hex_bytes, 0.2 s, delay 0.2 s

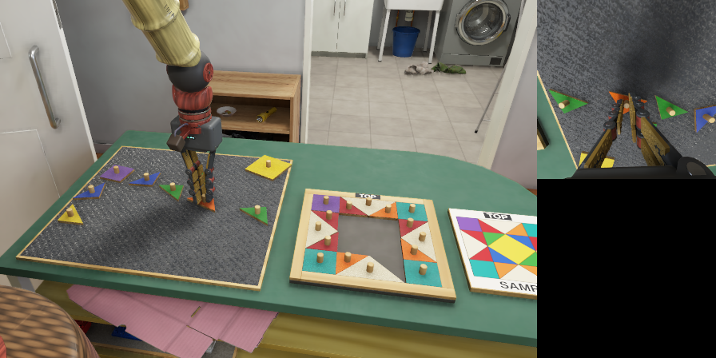R -148 542 774, 0 100 0, -95 0 30, 10. Camera 1430, -1 55 84, 100 1 0

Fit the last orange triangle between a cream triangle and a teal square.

7FA7FB796800800800F1C
